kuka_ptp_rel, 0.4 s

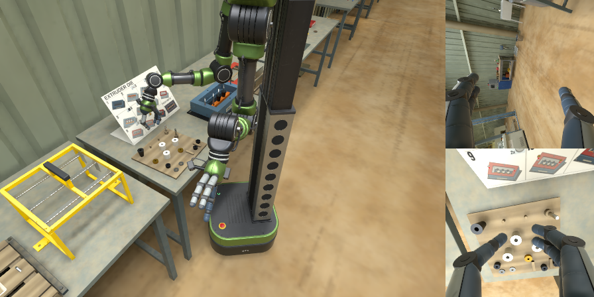R joints -15 2 96 23 -67 142, 506 -62 990, -1 -1 -100, -64 -77 2, 40, tips 0 -29 146, 12 28 147, -12 28 146. L joints 68 -5 135 0 -100 0, 261 664 1246, 36 87 -34, -13 -32 -94, 126, tips 0 75 145, 12 -74 147, -12 -74 147. Torso joints 833. Base. Camera 252 1067 1846, -8 -73 -68, -100 10 1

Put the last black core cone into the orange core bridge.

R: PTP_REL {A1 -5.01, A2 12.44, A3 -20.56, A4 5.75, A5 3.56, A6 -12.65}
R: GRIP(39.6)
L: PTP_REL {A1 0.11, A2 -0.04, A3 0.07, A4 0.08, A5 -0.01, A6 -0.07}
